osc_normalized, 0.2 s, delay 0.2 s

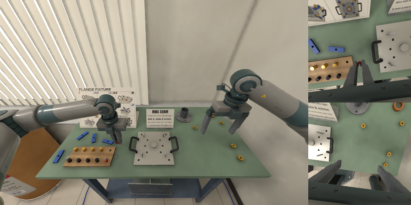R 468 -306 352, 0 0 -100, 0 -100 0, 128. L 485 201 241, 0 0 -100, 0 -100 0, 14. Base. Head 0 35. Camera 143 0 757, 81 0 -58, 0 -100 0

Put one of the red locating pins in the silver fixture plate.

[-0.001, -0.002, 0.000, 0.000, 0.000, 0.000, -1.00, 0.044, -0.272, -0.029, 0.000, 0.000, 0.000, 0.99, 0.000, 0.000, 0.000, 0.000, 0.000]
